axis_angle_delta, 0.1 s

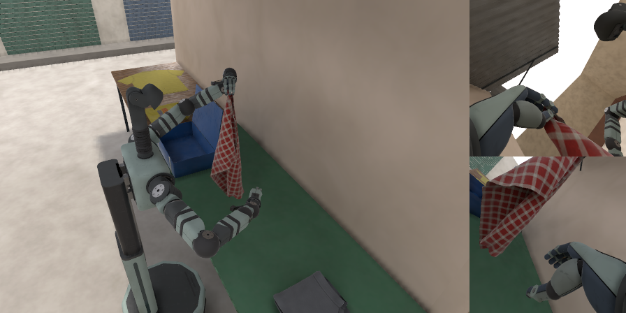R 476 -232 298, 28 41 -87, 59 64 49, 57, tips 13 5 105, 18 74 106, 3 74 105, -11 74 102. L 462 22 739, -36 -77 -53, 22 48 -85, 0, tips 12 -44 101, 20 -44 104, 3 -48 105, -11 -42 102. Base. Camera -94 -1123 1330, 37 71 -59, 89 -45 2

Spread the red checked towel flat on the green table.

right position: 0.2 0.7 0.9; rotation: 0.36 -0.43 0.83 7.9; gripper: 5.8; thumb: 0.0 -0.1 0.0; index: 0.0 0.0 0.0; middle: 0.0 0.1 0.0; ring: 0.0 0.0 0.0
left position: -0.6 0.0 1.1; rotation: -0.92 0.35 -0.18 1.6; thumb: 0.4 -1.7 -1.0; index: -0.3 1.2 -0.6; middle: 0.1 0.8 -0.4; ring: 0.0 0.0 0.0
base: 0.0 0.0 0.0
